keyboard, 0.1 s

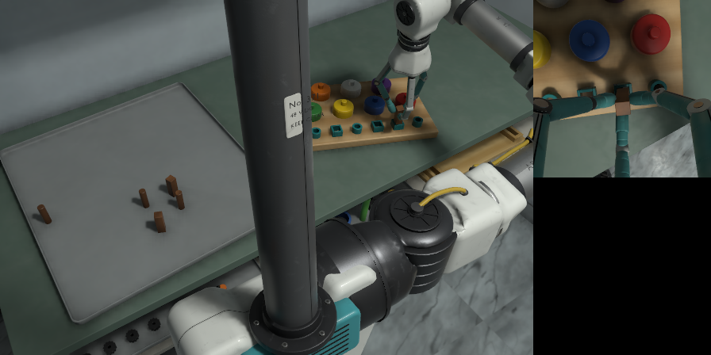R 305 758 898, 8 99 14, 89 -1 -46, 15, tips 0 -14 199, 13 7 199, -10 6 199. Base. Camera 836, 0 74 67, 100 0 0

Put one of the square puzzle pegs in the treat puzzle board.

> d1 f3 w2 k1 j1 x15
